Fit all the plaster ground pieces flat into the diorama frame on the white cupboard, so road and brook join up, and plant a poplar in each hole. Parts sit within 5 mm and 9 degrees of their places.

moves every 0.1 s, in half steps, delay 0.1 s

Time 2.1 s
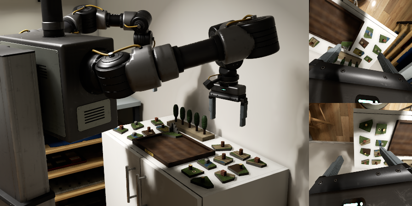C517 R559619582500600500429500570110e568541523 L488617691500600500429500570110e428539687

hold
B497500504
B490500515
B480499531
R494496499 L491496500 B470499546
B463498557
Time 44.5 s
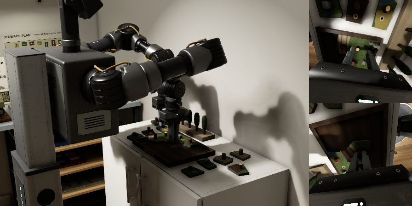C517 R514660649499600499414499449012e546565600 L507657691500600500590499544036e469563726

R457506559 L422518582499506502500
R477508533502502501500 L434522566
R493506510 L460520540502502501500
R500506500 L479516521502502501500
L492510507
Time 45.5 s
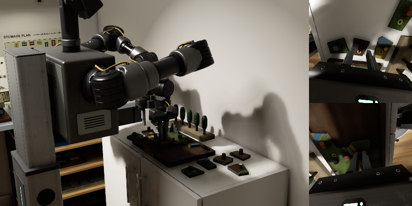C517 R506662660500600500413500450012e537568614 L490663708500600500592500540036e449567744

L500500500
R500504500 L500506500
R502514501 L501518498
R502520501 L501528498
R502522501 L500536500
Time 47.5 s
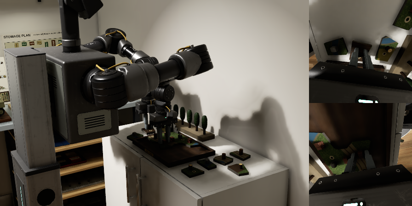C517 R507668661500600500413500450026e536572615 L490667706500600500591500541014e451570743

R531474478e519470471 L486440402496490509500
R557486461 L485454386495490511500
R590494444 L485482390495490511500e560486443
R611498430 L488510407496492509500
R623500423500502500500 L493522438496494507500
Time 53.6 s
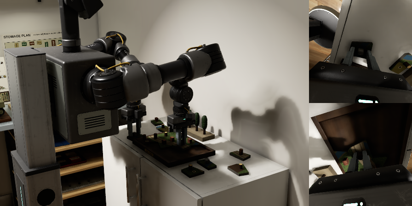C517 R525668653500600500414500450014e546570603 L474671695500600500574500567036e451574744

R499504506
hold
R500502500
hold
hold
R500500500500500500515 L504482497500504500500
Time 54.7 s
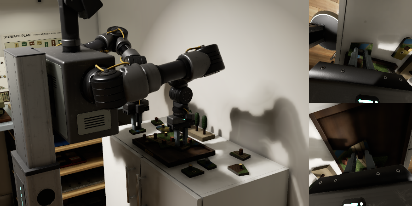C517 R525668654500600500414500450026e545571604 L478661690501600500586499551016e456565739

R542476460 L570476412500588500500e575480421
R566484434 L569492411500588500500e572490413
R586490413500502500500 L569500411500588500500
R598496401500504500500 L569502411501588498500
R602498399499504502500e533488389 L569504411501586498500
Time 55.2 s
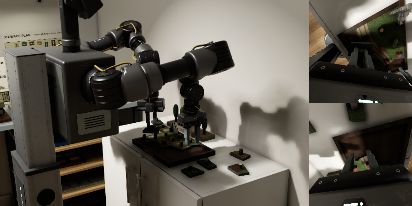C517 R538663641500600500413500451036e552566589 L496655668500600500597500476016e474559718

R602498397e525488392 L567506415501586498500
R602498399500504500500e517492397 L559514426498576499500
R599500399 L548522439498562499500
R592500409498504499500 L531528460499542497500
R576498424 L517524479501522498500
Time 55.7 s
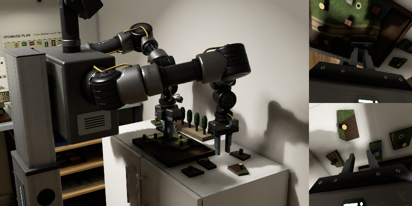C517 R562663617499600500411499453036e559565561 L511658649500600500562500422016e486561695

R552498450 L506516496
R527498473 L500508500500502500500
R509502491
hold
R500504500 L499500502
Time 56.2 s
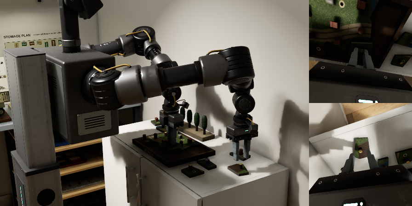C517 R577663603499600500411499454036e559565552 L514662644501600500550500413016e488564692

hold
hold
hold
R499510502501502498500 L500508500498500499500
R498522504501504498500 L497518501
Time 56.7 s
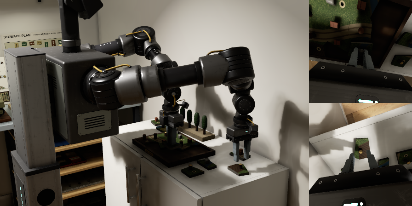C517 R577664603500600500411500455036e559566552 L514662645501600500550500413016e488564692

R499532502 L499524502
R499534502e503516508 L500520500
R498528499 L500518500
R500516500500500500464 L501514503
R499508502 L500508504
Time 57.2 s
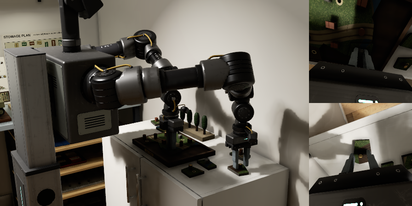C517 R577671603500600500410500456036e560570553 L514668645501600500550499413016e489568692

L499502506
L500502504
hold
L501502503
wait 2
L501500503500500500514
R500498500 L501498503500500500512
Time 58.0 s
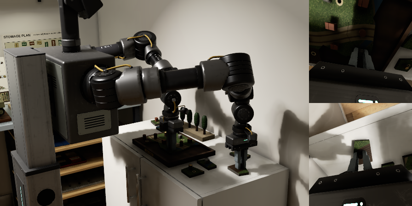C517 R576672603500600500410500456014e560570554 L514669645501600499550499413016e489569693

R494484504 L501496503
R483470512 L501490503
R459454529 L498478504
R432446547499498502500 L496468512500500500508
R408452564498498504500e493466550 L496468536500498500500e485468526
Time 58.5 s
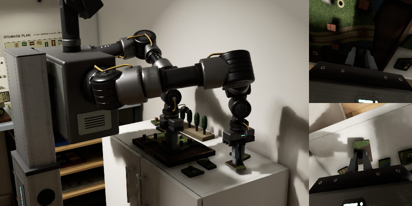C517 R573666606500600500410500456014e559567554 L514667646501600499550499413028e488567694

R392466574497498505500e490474569 L492476565500496500500
R385478579497498505500e488486583 L491480596500492500500
R384484581497496505500e484494590 L489482617500492500500
R384488581497496505500e479496597 L489482631502490501500
R382490580e474498598 L487484634502490501500
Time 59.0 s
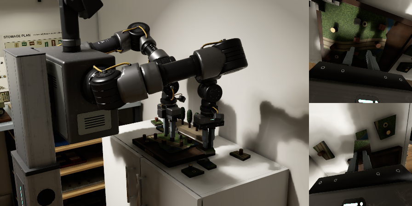C517 R545658624497600498411497454014e556561572 L512660665501600499554499416036e480560709

R383490578498498504500e466498601 L488486632500490500500
R385492579497498505500e457500604 L488490632500492500500
R387494580497498505500e451504603 L486500632502492501500
R388498576500496504500e444506600 L488508628502490501500
R399504568500496504500 L490518611502490501500
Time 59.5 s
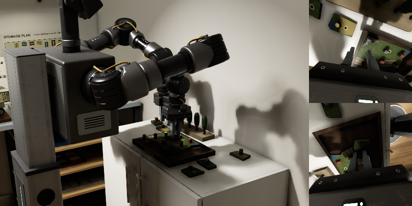C517 R515656645494600496412492453014e546561599 L509658700500600500560500420036e464558730

R416510557 L492524592500494500500
R446518538 L495520560500496500500
R471524519 L497516532
R490522506 L500510509
R498514499 L502506501
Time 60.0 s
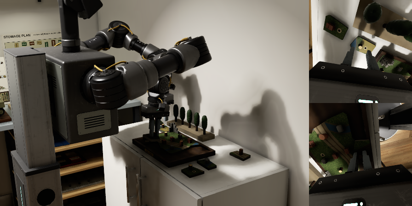C517 R496659658492600495413490451014e535566616 L507662721500600500565500424036e456562738

R501506498 L501502498
R500502500
hold
hold
hold
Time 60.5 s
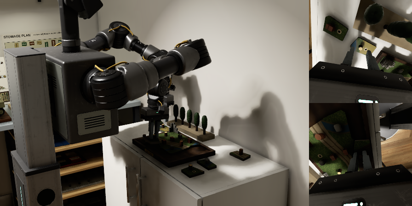C517 R496661658492600495413491451014e535567616 L507663721500600500565500424036e456562738

hold
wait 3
R501512498497500501500 L499510497
R501522498 L499524497
R503524499 L499534497
R502518501 L500536500
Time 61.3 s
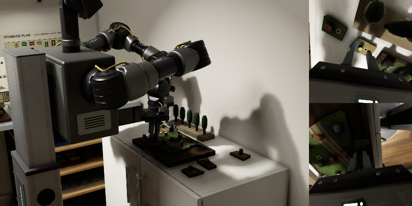C517 R496664658491599494413490451014e535569617 L507666720500600500565500424036e457564738

R500510500 L500528500
R499506502 L498518499500500500464
R501502503501500498500
R501502503504500496500
R502504501507500490500
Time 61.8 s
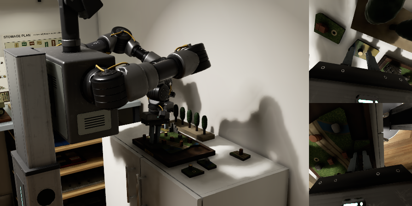C517 R496667658492599494413490451014e534571617 L507672720500600500565500424032e458568738

R498508499506500487500
R497508501505500489500
R499508502 L500500500
R500506500
R500504500
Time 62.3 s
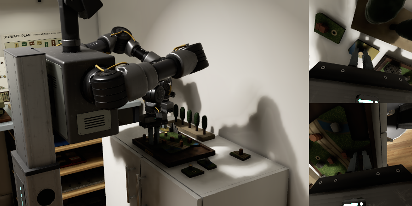C517 R496668659500600499413499451014e533572619 L507672720500600500565500424014e458568738

hold
hold
R500500500500500500514
R500498500500500500512
R500496500
R500492500
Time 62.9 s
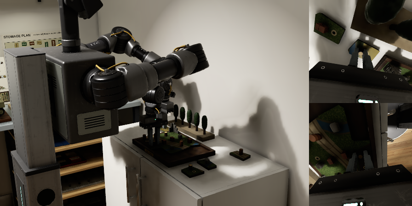C517 R496669659500600500413499451027e533572619 L507672720500600500565500424014e458568738

R503480499
R508470497500502500510 L500496500
R531474491500510500500 L500482500
R557486484500520500500e529484463 L502462496
R590494475500530500500e543490445 L506434487
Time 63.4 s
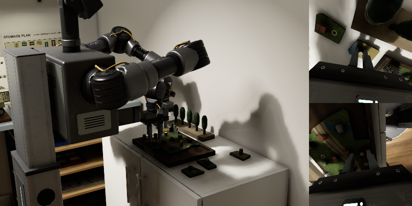C517 R499664658500600500412500453036e535568617 L507671720500600500565500424014e458568738

R612498468500538500500e552498430 L513416473
R625500464500542500500e551498425 L527416446498498499500
R632500463500544500500e547500423 L540430419497498501500
R632498463501544498500 L549460397496496503500
R632498463501546498500 L555484384495496502500e564494429
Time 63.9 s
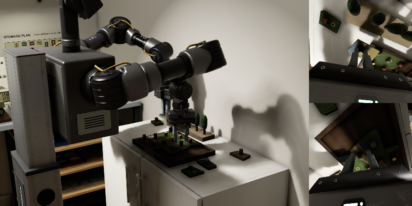C517 R528663650499600500401499485036e547567599 L512652710500600499565499424014e460556732

R631500465500544500500 L557498381494496499500e564502425
R631500465500544500500 L557500381494496499500
R630498464501544498500 L557508381496496500500
R628500463501544498500 L558516379496496500500
R614500467500540500500 L558520379496496500500
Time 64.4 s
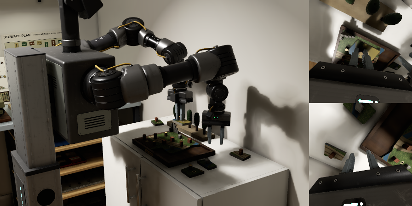C517 R559663642499600500402499522036e554569585 L525650683500600495568496427014e478557712

R593500475500532500500 L555522384494496499500
R561498485499520497500 L548526399
R530498493499510497500 L538530418496496498500
R510500498 L524528447
R502504501500502500500 L513522473
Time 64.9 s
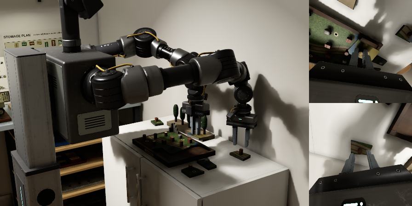C517 R583663635499600500412499548036e554572585 L540656653499600491570494429014e490566687

L506516492
L503510499
L499506502
hold
L498502499
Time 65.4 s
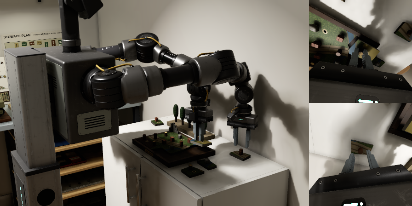C517 R584663635499600500413499549036e554573585 L542661648500600490571493430014e491570683

R500500500
L500500500
hold
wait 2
R500512500 L498510499
R500524500499502497500 L497520501
